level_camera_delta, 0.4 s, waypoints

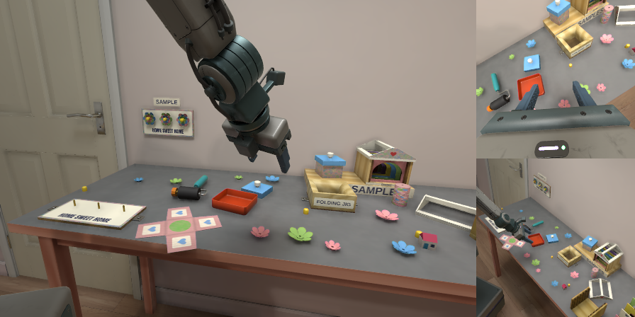R 65 131 470, 34 73 59, 80 11 -59, 68. Base. Camera 294, 1 26 96, 100 -2 0

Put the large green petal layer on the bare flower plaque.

R573614471468537516500
